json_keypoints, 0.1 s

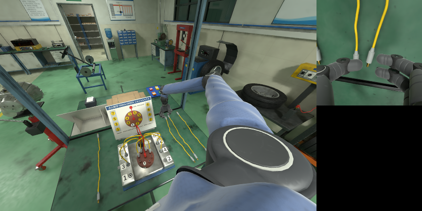R 727 -689 857, -1 -15 -99, 30 94 -14, 26, tips 0 -25 159, 15 23 160, -15 23 160. Base. Head -40 39. Camera 122 -66 1732, 59 -49 -64, -64 -77 0
{"arm": {"points": [728.3, -672.0, 975.5, 720.3, -711.0, 860.0, 733.8, -668.0, 853.5], "thumb": [0.0, -24.7, 159.0], "index": [15.2, 23.3, 160.1], "middle": [-15.2, 23.4, 160.3]}, "base": [0.0, 0.0, 0.000], "head": [-0.698, 0.689]}

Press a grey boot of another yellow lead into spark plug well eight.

{"arm": {"points": [729.2, -667.8, 969.6, 716.0, -706.4, 854.4, 734.3, -665.0, 847.5], "thumb": [0.0, -24.1, 159.2], "index": [15.2, 23.6, 160.4], "middle": [-15.2, 23.5, 160.4]}, "base": [0.0, 0.1, 0.000], "head": [-0.696, 0.690]}
